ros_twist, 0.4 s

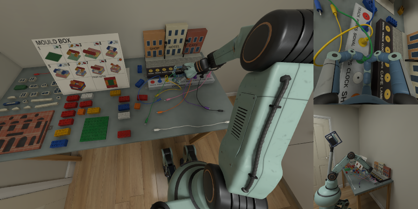R 529 31 49, 24 72 -65, 97 -23 10, 6, tips 0 -15 133, 7 5 130, -5 8 130. Base. Camera 51 202 552, 49 -6 -87, -12 -99 0

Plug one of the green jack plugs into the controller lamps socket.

twist: {linear: {x: -0.002, y: -0.002, z: -0.008}, angular: {x: -0.34, y: 0.10, z: 0.01}}
gripper: {position: 0.000}
thumb: {thumb_x: 0.000, thumb_y: 0.000, thumb_z: 0.000}
index: {index_x: 0.000, index_y: 0.000, index_z: 0.000}
middle: {middle_x: 0.000, middle_y: 0.000, middle_z: 0.000}
cmd_vel: {linear: {x: 0.000, y: 0.000}, angular: {z: 0.000}}
